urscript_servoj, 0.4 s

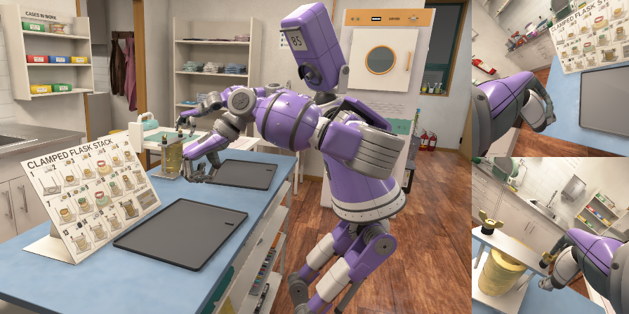R joints 133 67 -116 87 54 -44 59, 632 -447 194, 26 -9 -96, 91 -32 27, 39, tips 15 9 124, 15 84 126, 7 43 73, -10 41 66. L joints 145 86 -107 116 74 -75 43, 467 392 244, 0 0 -100, -98 -21 0, 0, tips 17 -39 106, 19 -51 108, 7 -43 68, -10 -41 61. Torso joints 449. Base. Camera 386 1146 536, -1 -96 -28, -100 0 4
servoj([2.3239, 1.1683, -2.0321, 1.5168, 0.9511, -0.7743, 1.0224]) # right
rq_move(151) # right
set_thumb([0.015, 0.009, 0.124]) # right
set_index([0.015, 0.084, 0.126]) # right
set_middle([0.007, 0.043, 0.073]) # right
set_ring([-0.010, 0.041, 0.066]) # right
servoj([2.5378, 1.5009, -1.8598, 2.0212, 1.2845, -1.3068, 0.7516]) # left
rq_move(255) # left
set_thumb([0.017, -0.039, 0.106]) # left
set_index([0.019, -0.051, 0.108]) # left
set_middle([0.007, -0.043, 0.068]) # left
set_ring([-0.010, -0.041, 0.061]) # left
set_torso([0.449])
set_base([0.000, 0.000, 0.0000])

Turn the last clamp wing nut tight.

servoj([2.3270, 1.1875, -2.0301, 1.5314, 0.9452, -0.7774, 1.0168]) # right
rq_move(150) # right
set_index([0.015, 0.084, 0.125]) # right
set_middle([0.007, 0.043, 0.074]) # right
servoj([2.5380, 1.5010, -1.8598, 2.0221, 1.2839, -1.3073, 0.7522]) # left
set_thumb([0.018, -0.041, 0.105]) # left
set_index([0.020, -0.049, 0.106]) # left
set_middle([0.007, -0.043, 0.069]) # left
set_base([0.000, 0.000, -0.0001])
